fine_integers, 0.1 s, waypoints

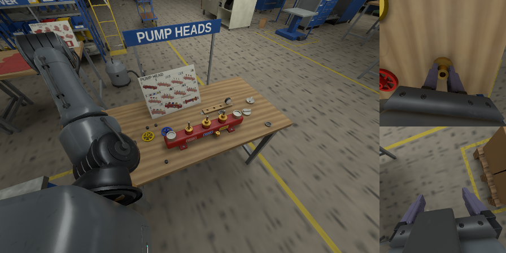R 349 -220 848, 48 0 -88, 0 -100 0, 94. L -90 500 857, 0 0 -100, -13 -99 0, 25. Base. Head 75 52. Camera 180 73 1594, 16 60 -78, 96 -26 0
34863,-21967,84796,-30427,-12,-7701,9400,-8983,49999,85726,-31314,2070,-60,2542,0,0,0,13053,9003

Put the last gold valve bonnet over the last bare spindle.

34844,-21928,84753,-30425,-12,-7698,9400,-8909,50092,87334,-31301,2164,-27,1376,-46,20,3,13037,9007
